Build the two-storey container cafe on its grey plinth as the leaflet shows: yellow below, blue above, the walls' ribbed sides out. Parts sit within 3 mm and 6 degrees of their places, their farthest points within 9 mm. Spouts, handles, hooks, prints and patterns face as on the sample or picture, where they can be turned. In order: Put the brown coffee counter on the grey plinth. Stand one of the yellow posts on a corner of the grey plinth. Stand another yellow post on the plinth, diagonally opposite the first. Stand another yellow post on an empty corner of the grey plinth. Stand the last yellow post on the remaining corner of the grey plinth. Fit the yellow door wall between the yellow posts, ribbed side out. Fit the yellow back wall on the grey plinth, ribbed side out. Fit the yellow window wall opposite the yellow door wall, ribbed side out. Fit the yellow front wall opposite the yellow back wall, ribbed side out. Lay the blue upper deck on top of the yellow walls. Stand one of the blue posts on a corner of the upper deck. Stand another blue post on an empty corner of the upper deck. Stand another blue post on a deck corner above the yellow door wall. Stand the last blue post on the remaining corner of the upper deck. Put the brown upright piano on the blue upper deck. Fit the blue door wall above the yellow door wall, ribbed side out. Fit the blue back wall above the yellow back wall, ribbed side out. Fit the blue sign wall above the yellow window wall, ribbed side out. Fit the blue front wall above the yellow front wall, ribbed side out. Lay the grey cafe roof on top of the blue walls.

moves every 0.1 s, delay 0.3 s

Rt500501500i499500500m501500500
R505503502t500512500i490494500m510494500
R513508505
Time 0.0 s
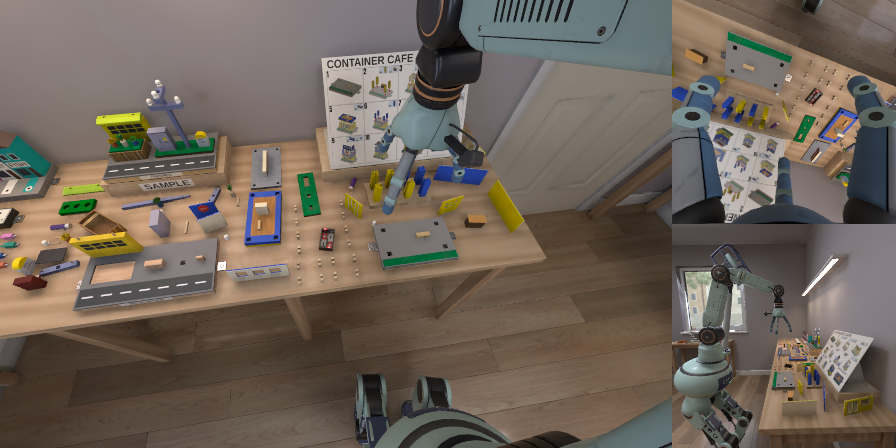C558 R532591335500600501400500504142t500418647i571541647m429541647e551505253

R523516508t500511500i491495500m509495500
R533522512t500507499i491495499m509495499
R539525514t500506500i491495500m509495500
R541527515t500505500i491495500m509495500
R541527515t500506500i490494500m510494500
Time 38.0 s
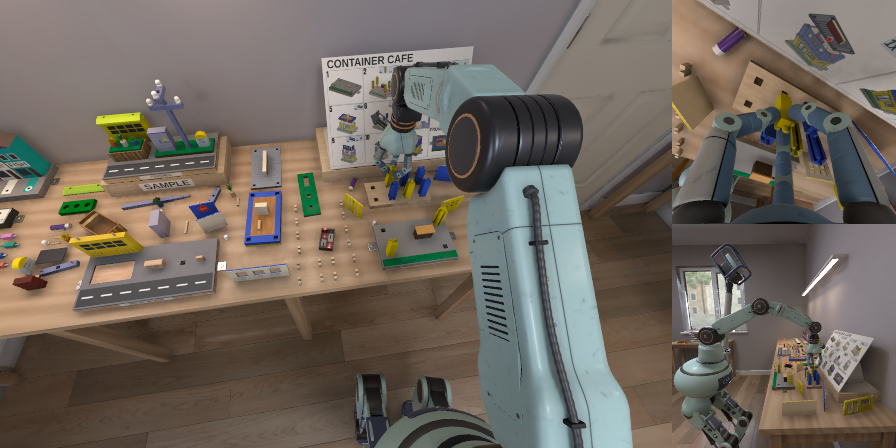C558 R540643392500600500599500515014t500486645i514506646m485508646e547550309

R492476456499500499500
R490487448
R489491446500500498500t500505498i485497493m514496493
R490498448
R491510453499500499500
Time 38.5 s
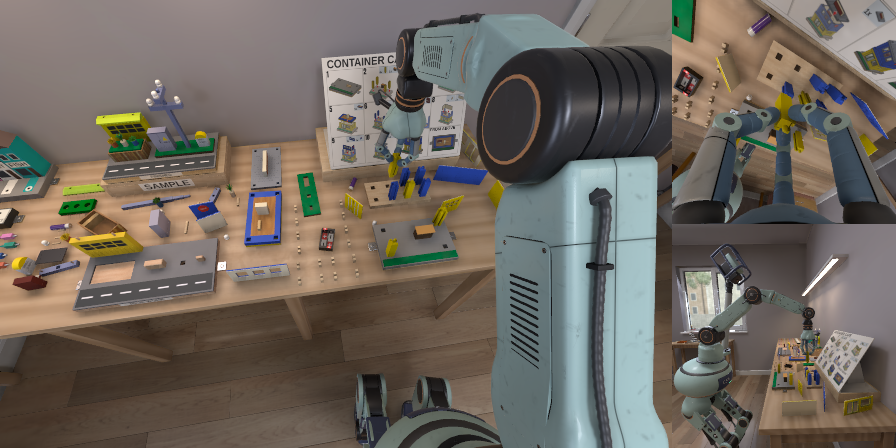C558 R537625376501600500599499514014t500486645i514506646m485508646e546529293

R493526464t500504498i486497493
R496542482
R499546495m514497494
R501536500
R501521500
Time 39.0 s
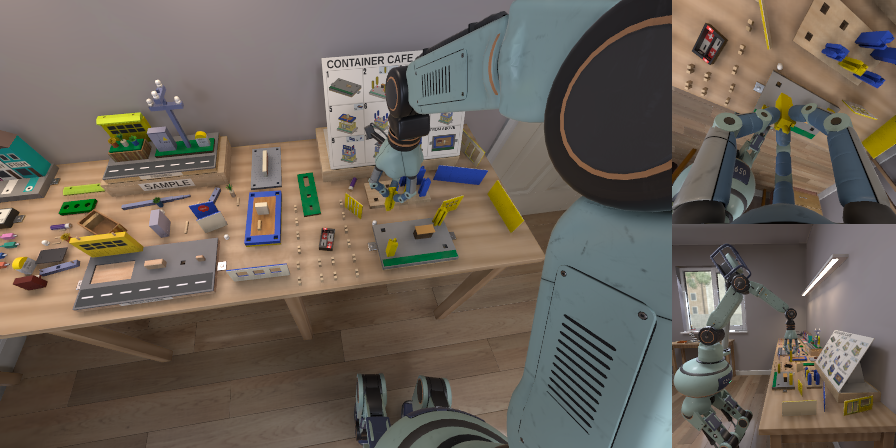C558 R532631353503600501599497514014t500486645i514507646m485508646e545521283

R500508500i485497493
hold
hold
hold
R500502500500501498500
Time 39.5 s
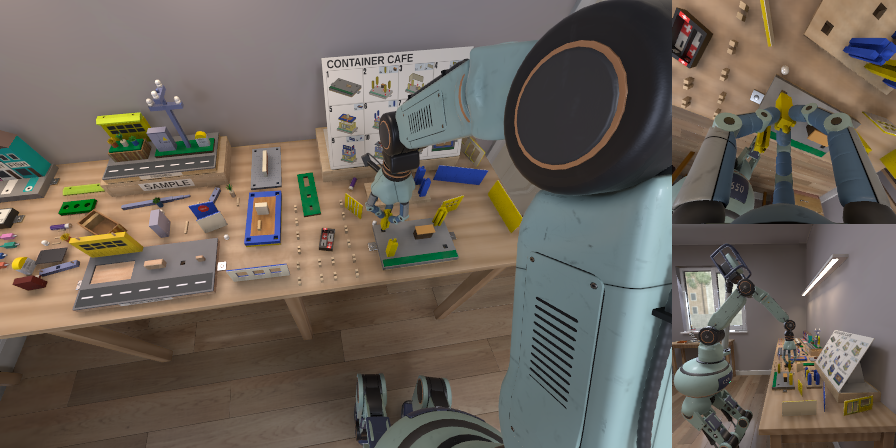C558 R532645352503600500599497514014t500487645i514507646m485508646e544525288

R499505500499502497500
R499505500t500503499
R499504500m515497493
R500503500
R500504500
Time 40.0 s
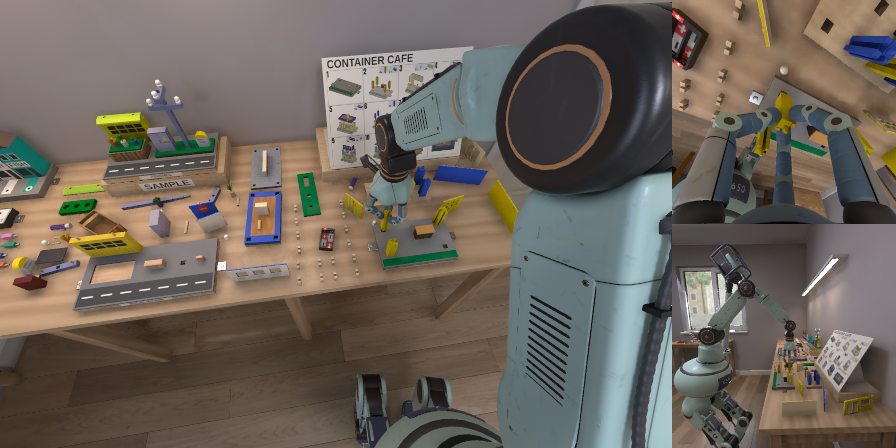C558 R532646352506600499599495513015t500486645i514507646m485508646e543526289

R500504500
R500504500
Ri485498493
R500502500
Rt500502499
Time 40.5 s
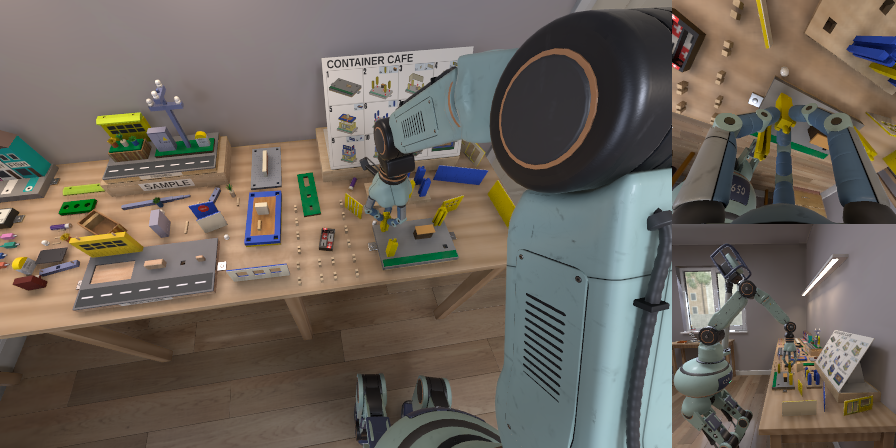C558 R532648352506600499599495513014t500487645i514507646m485508646e543527290

hold
R500502500
R500504500
R500507500501501500500
R500508500
R500508499500500500500t500505497i488494494m512493494
R500506499
R500504500
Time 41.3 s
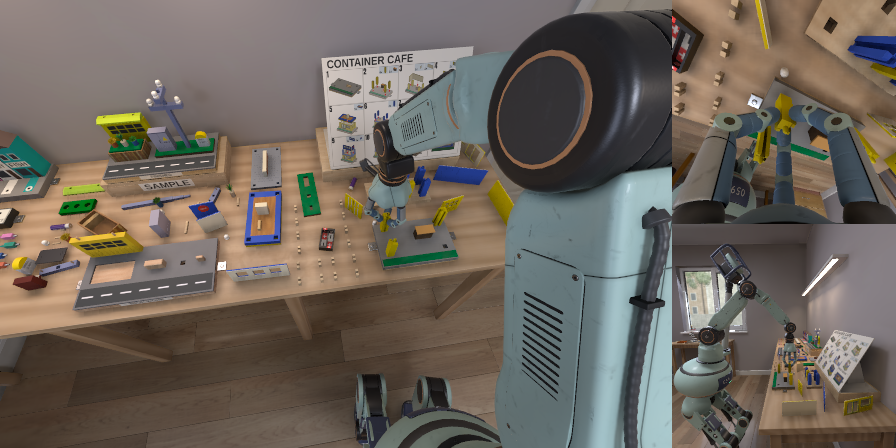C558 R532650352506600500599494512014t500487645i514507646m485508646e543527291

R500503500i487496494m512497495
hold
hold
R499505500500500499500t500506497i482493490m518495491
R499507500500500497500t500509496i479492488m521493489
R498508500500500496500m522493488
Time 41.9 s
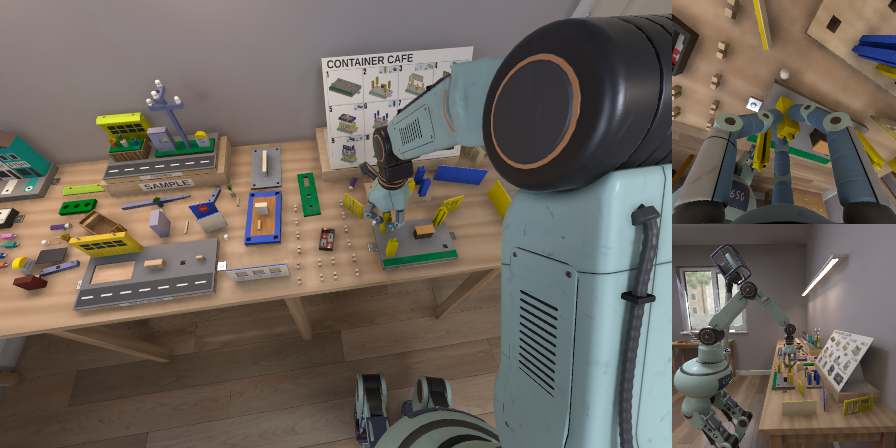C558 R532651352506600500599494512011t500490643i514505645m485505645e543528292

R498508500500500497500i479493488
hold
Ri478493488m522494488
R500504500i478494488
hold
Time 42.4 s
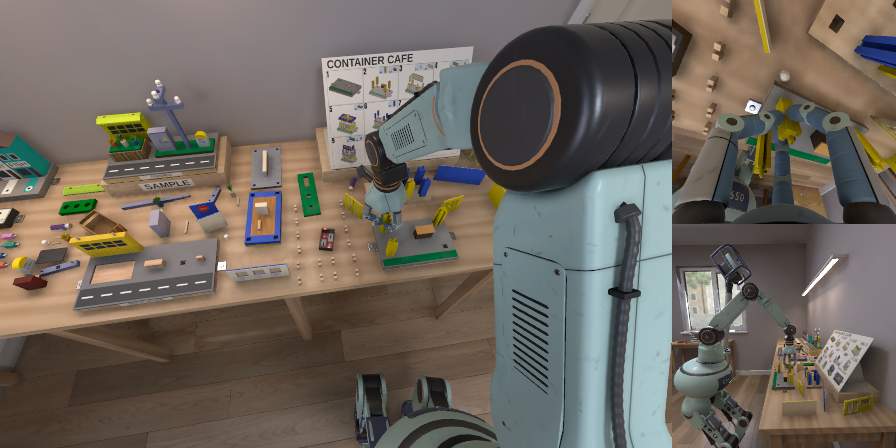C558 R531653352510599500599490512009t500492643i513504645m485505645e541530293

Rt500505498i484494492m516494492
Rt500501500i494498498m506498498
Rt500499500i501500500m499500500
Rt500497500i502502500m497502500
Rt500495500i504504500m496503500
Rt500489502i506507501m495505501
Rt500490503i505507501m496506501
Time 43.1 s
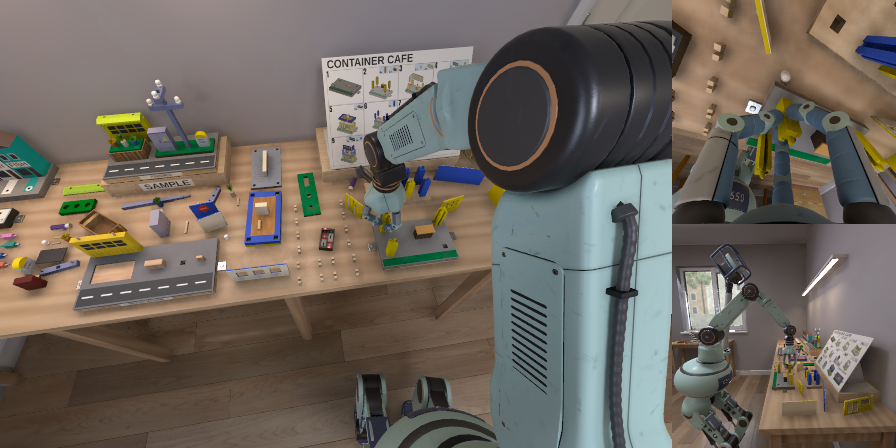C558 R531654352510599500599490512013t500490643i515504645m483506646e541530293

Rt500492503m498503501
hold
Rt500498501
Rm501500500
Rt500499500
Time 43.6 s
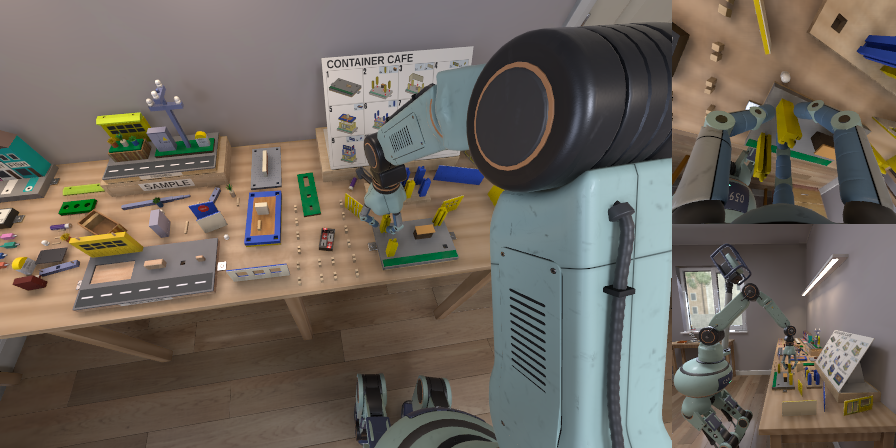C558 R531654352510599500599490512030t500478646i520512646m479511647e541530293

Rt500499500
R500499500
R500491500
R500480500
R501467501500498500500
R503459504500494500500
R508466511500483501500
R513479518499473502500
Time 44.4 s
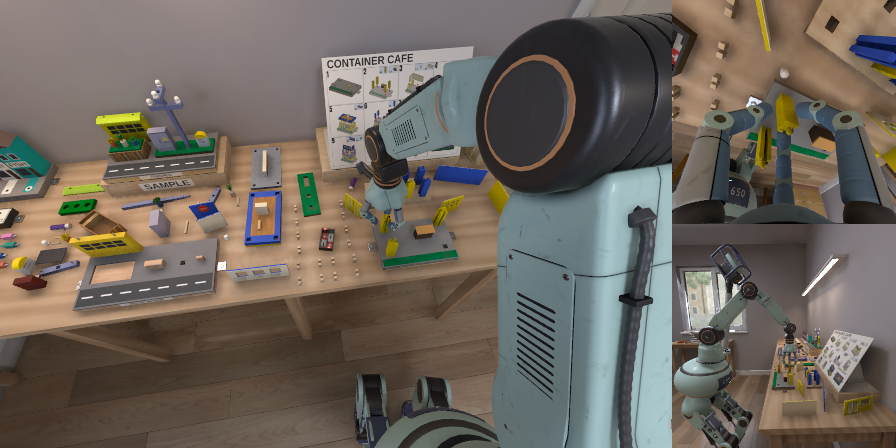C558 R532644352510599501598490514030t500477647i521512646m480511647e542526289

R516491522499469502500
R516499522499467502500
R516502521499466502500
R516503522499467501500
R515503522499468501500
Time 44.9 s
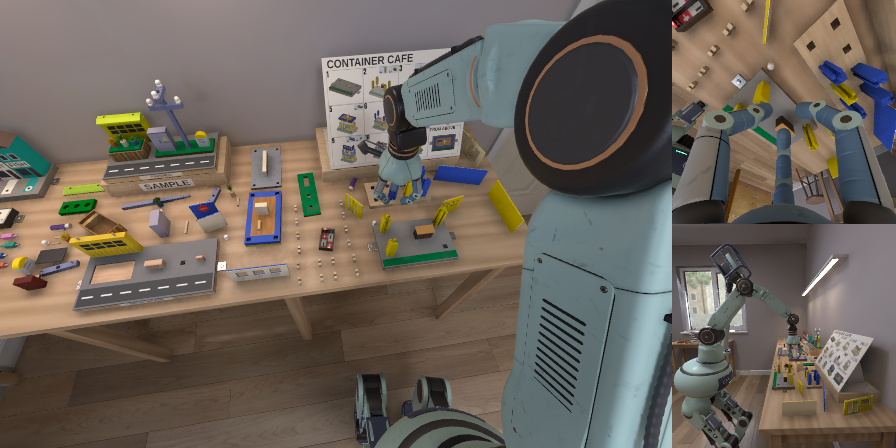C558 R538636361506600503582493557031t500477647i521512646m480511647e546525288

R515503522499467502500
R516503521498467501500
R516503522498467501500
R516503522499467501500
R514504520499470501500
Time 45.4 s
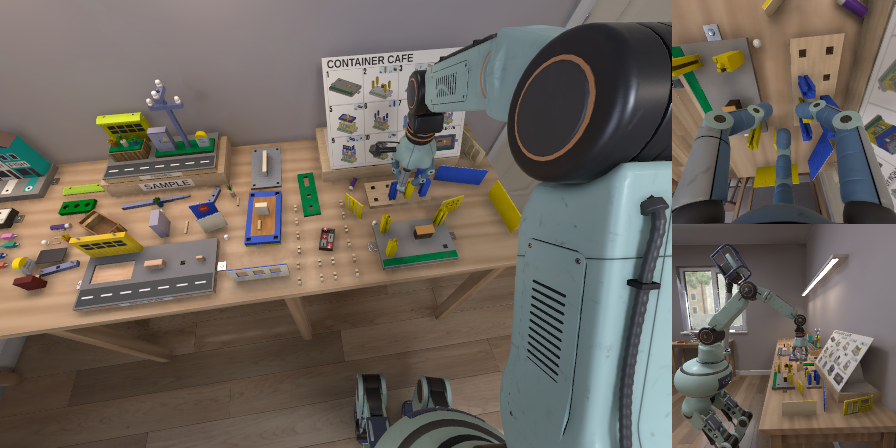C558 R547637374502600502527498596031t500477647i521512646m480511647e550532296

R510508514499477500500
R506511508499486500500
R503508504500494500500
hold
hold
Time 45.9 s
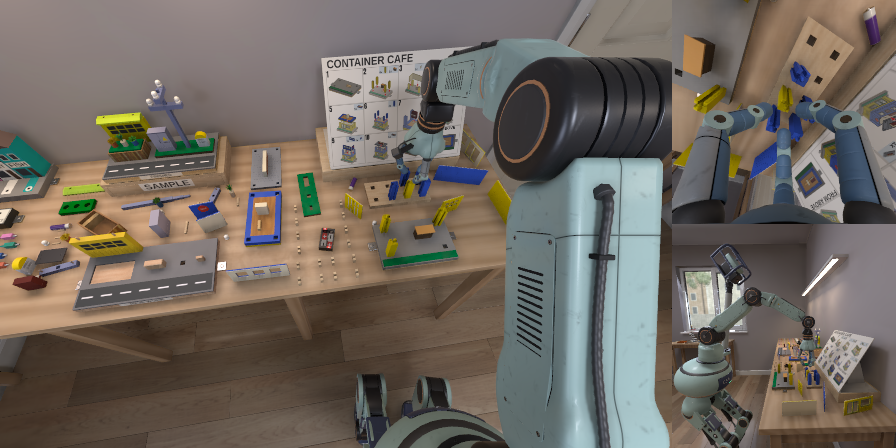C558 R553640382500600500487500599031t500477647i521512646m480511647e553541303

hold
R500505500
R501511500
R501516500
R500517500
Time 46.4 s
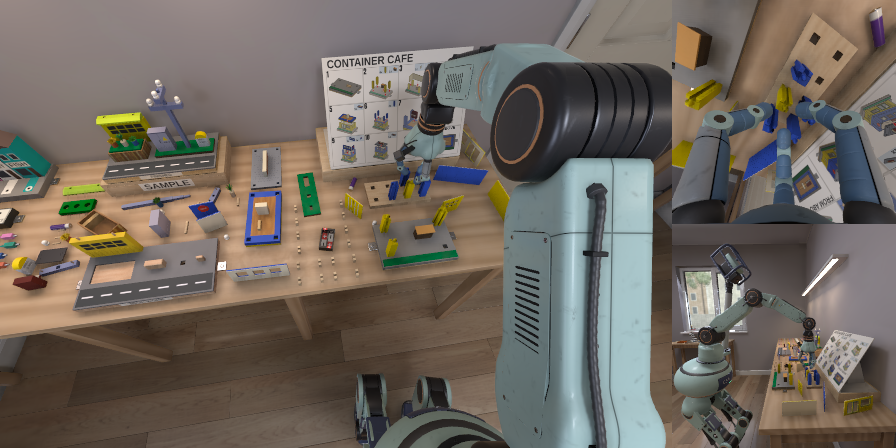C558 R553642382500600500486500599031t500477647i521512646m480511647e553541304

R500515500
R500513499
R500508499
R500504500
hold
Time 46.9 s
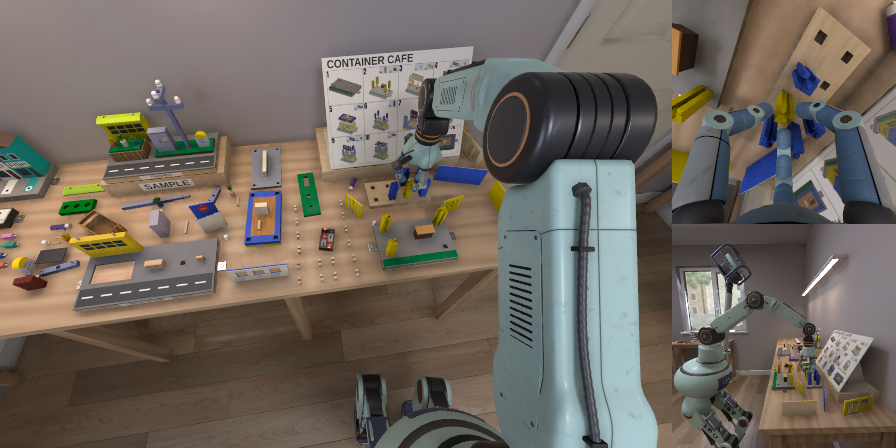C558 R553650382500600500486500599031t500477647i521512646m480511647e553545306

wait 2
Rt500505500i496498500m504498500
hold
Rt500505500m504498500
Rt500505500i496498500m504498500
Rt500505500i496498500m504498500
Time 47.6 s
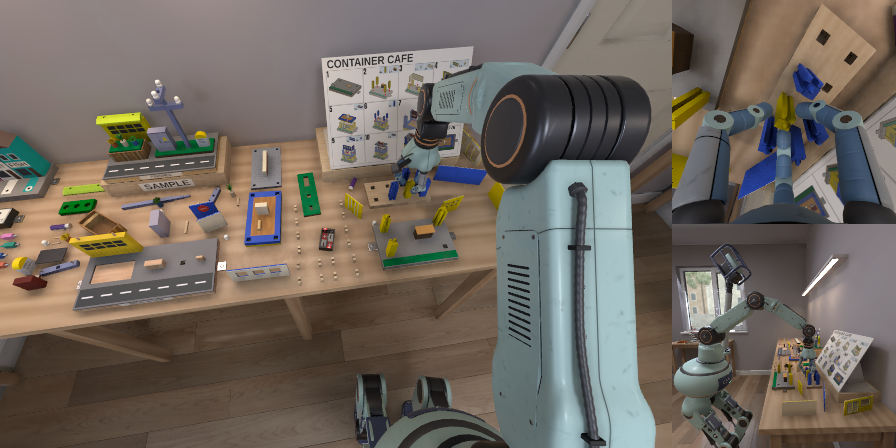C558 R553651382500600500486500599027t500479647i519511646m481511647e553545307

Rt500505500i496498500m504498500
Rt500501499i499499499m502499499
Rt500503498i494497497m506497497
Rt500506496i489494494m511494494
Rt500509496i487493493m513493493
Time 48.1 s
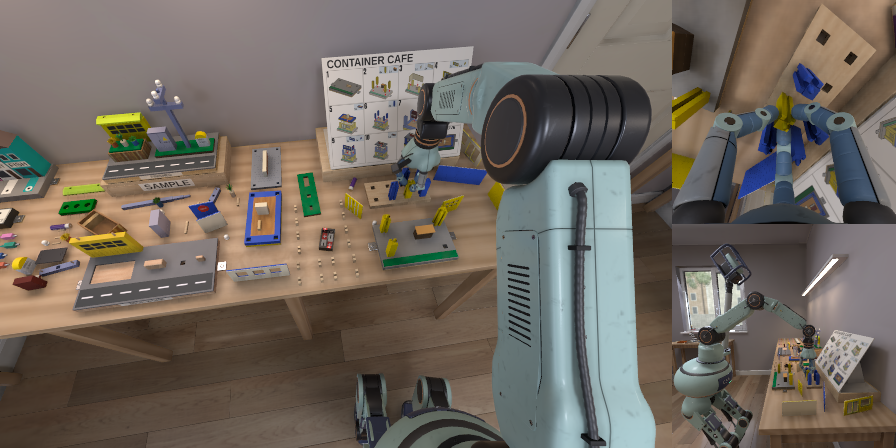C558 R553651382500600500486500599018t500485647i516509647m485509647e553545307

hold
Rt500507497i488495494
Ri487496494m513496494
Rt500505498
hold
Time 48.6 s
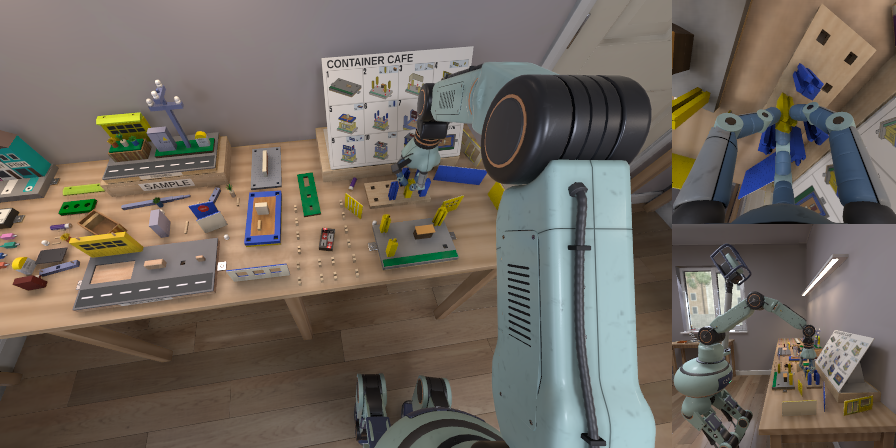C558 R553651382500600500486500599013t500488645i515507646m486506646e553545307

R500496500
R500490500
R500480500
R500469500m514497494
R501461497
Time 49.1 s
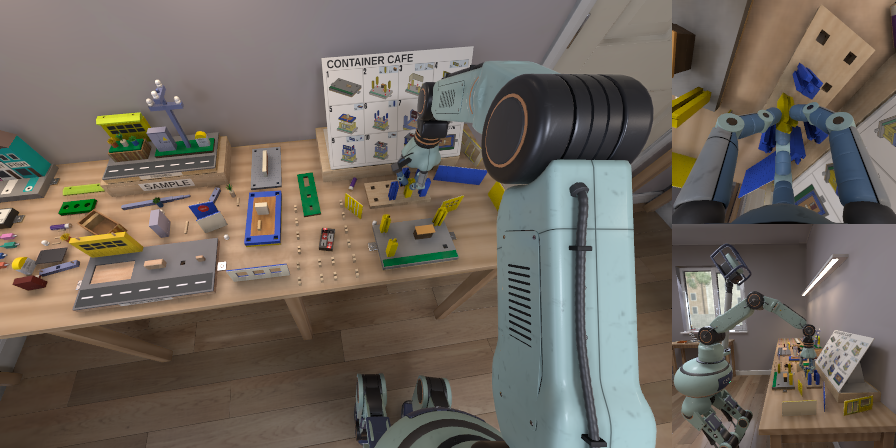C558 R553649382500600500486500599013t500488645i515507646m486507646e553544306

R503456493
R508461482t500504498i486497494m514496493
R514475468501499500500
R518488458
R519495455501500500500m514497493
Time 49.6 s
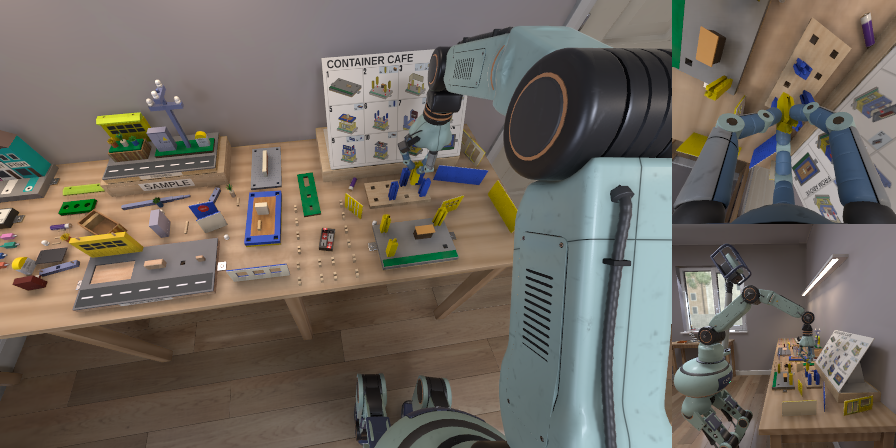C558 R556628376500600501485499599013t500489645i515508646m486507646e554533297

R520499454
R520500454500499499500t500503498
R519504455501499499500
R519510457i486497494
R515521466
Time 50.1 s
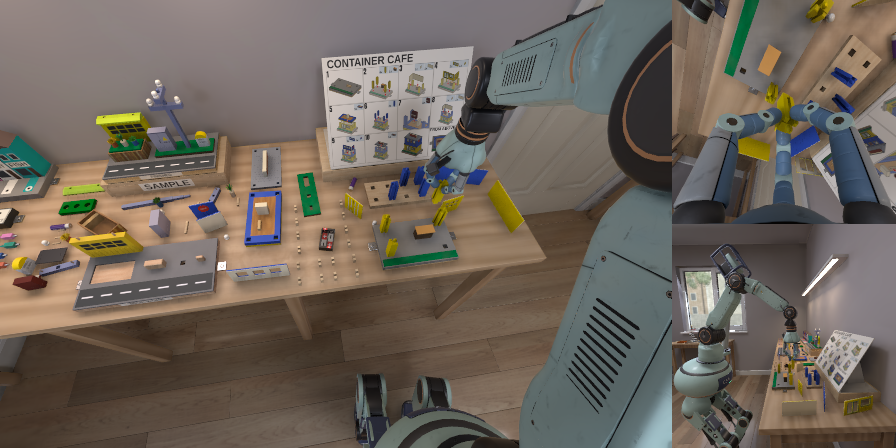C558 R567626352501600504484497599013t500488645i515508646m486507646e557517279

R509535479t500503499
R504538490500499500500
R501530497m514498493
R500517499
R500507500t500502499
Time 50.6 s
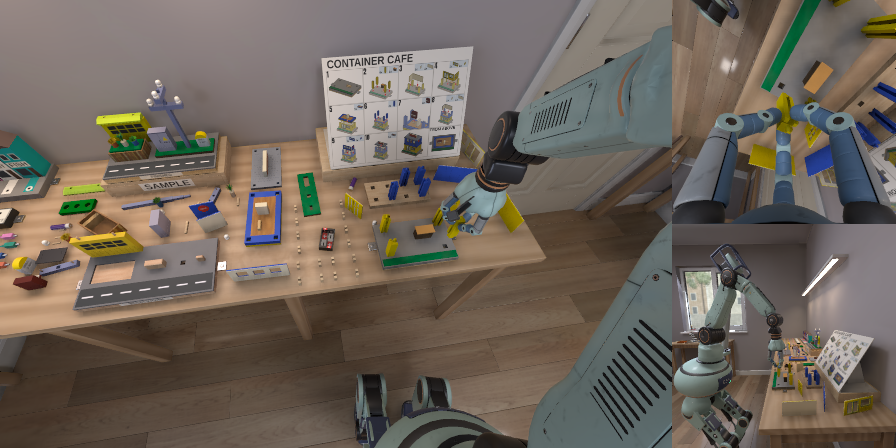C558 R572641338500600504483496598013t500488645i515508646m486507646e559516276

hold
hold
R501503500500501501500
R503506500
R502506500500501501500i485498493
